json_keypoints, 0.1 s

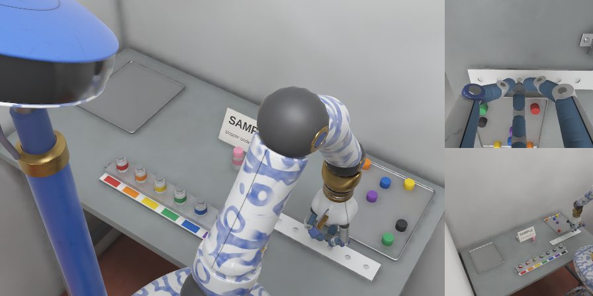R 408 -58 93, 0 -1 -100, 50 86 0, 14, tips 0 -14 146, 13 8 146, -13 8 146. Base. Camera -327 -278 1134, 57 39 -72, 55 -83 0
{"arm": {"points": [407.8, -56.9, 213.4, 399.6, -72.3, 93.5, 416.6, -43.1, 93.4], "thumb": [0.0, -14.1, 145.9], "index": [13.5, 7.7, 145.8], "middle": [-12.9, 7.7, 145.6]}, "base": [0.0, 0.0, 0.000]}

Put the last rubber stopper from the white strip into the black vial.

{"arm": {"points": [392.9, -5.3, 215.2, 387.5, -14.1, 95.2, 397.6, 3.2, 95.2], "thumb": [0.0, -6.5, 142.2], "index": [3.8, 1.9, 140.2], "middle": [-2.9, 2.4, 140.1]}, "base": [0.0, -0.1, 0.000]}
